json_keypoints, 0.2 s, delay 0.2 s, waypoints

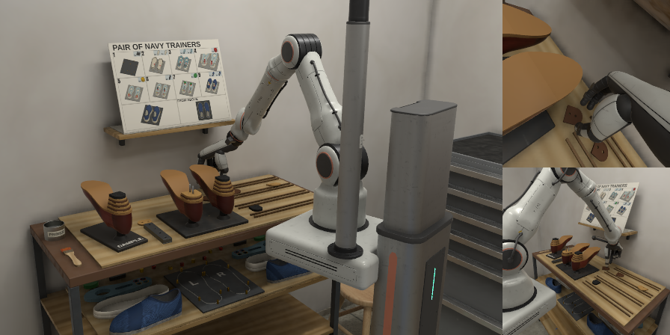R 687 -103 63, 2 4 -100, 97 24 3, 44, tips 21 33 177, 33 99 178, 9 99 178, -15 57 94, -30 56 85. Base. Camera -713 1256 717, 63 -72 -29, -75 -66 0
{"arm": {"points": [684.5, -108.7, 183.1, 655.4, -111.3, 62.3, 717.8, -95.5, 64.1], "thumb": [21.2, 33.4, 177.0], "index": [33.4, 99.1, 178.4], "middle": [8.9, 99.2, 178.0], "ring": [-14.5, 56.9, 93.6], "little": [-30.3, 55.5, 84.5]}, "base": [0.0, 0.0, 0.000]}

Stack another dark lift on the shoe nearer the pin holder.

{"arm": {"points": [684.7, -102.6, 176.9, 654.1, -113.9, 57.1, 715.3, -97.4, 56.7], "thumb": [21.2, 33.5, 177.0], "index": [33.4, 99.0, 178.4], "ring": [-13.7, 57.0, 93.7], "little": [-31.5, 55.5, 84.4]}, "base": [-0.1, -0.1, 0.000]}
